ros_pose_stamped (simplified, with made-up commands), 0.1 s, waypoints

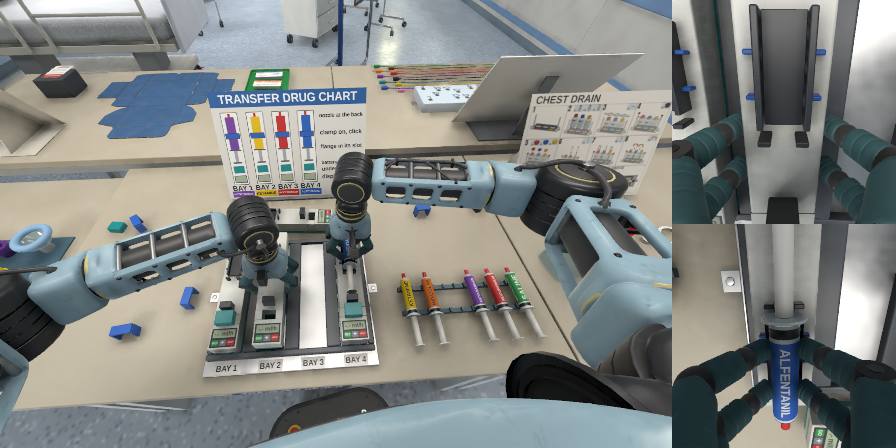R 439 -123 90, 0 0 -100, 18 98 0, 14, tips 19 -14 130, 19 16 130, -19 16 130, -19 -14 130. L 407 60 70, 4 5 -100, -18 -98 -6, 50, tips 19 33 131, 19 -33 131, -19 -33 131, -19 33 131. Base. Camera 128 -18 611, 59 -14 -79, -24 -97 0
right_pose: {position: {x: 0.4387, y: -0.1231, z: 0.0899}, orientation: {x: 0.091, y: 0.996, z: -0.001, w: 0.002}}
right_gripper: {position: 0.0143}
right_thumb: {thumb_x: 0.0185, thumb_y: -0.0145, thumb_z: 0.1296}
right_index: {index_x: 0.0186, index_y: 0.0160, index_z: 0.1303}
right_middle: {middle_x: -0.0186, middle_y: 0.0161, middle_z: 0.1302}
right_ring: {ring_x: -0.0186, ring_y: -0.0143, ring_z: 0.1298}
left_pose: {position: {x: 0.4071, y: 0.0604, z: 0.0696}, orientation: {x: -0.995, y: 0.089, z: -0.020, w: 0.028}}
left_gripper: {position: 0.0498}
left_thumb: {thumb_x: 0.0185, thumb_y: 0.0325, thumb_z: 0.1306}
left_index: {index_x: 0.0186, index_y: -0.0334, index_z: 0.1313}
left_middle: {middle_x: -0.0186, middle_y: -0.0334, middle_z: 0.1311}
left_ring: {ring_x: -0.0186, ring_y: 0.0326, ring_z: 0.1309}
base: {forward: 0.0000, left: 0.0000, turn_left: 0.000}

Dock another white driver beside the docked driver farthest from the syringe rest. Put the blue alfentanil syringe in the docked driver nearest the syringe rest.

right_pose: {position: {x: 0.4389, y: -0.1235, z: 0.0814}, orientation: {x: 0.093, y: 0.996, z: 0.002, w: 0.001}}
right_gripper: {position: 0.0000}
right_thumb: {thumb_x: 0.0185, thumb_y: 0.0076, thumb_z: 0.1185}
right_index: {index_x: 0.0186, index_y: -0.0239, index_z: 0.1024}
right_middle: {middle_x: -0.0186, middle_y: -0.0238, middle_z: 0.1022}
right_ring: {ring_x: -0.0186, ring_y: 0.0218, ring_z: 0.1058}
left_pose: {position: {x: 0.4052, y: 0.0609, z: 0.0616}, orientation: {x: -0.996, y: 0.088, z: -0.019, w: 0.028}}
left_gripper: {position: 0.0344}
left_thumb: {thumb_x: 0.0185, thumb_y: 0.0153, thumb_z: 0.1266}
left_index: {index_x: 0.0186, index_y: -0.0054, index_z: 0.1233}
left_middle: {middle_x: -0.0186, middle_y: -0.0054, middle_z: 0.1231}
left_ring: {ring_x: -0.0186, ring_y: 0.0054, ring_z: 0.1228}
base: {forward: -0.0001, left: 0.0001, turn_left: 0.000}
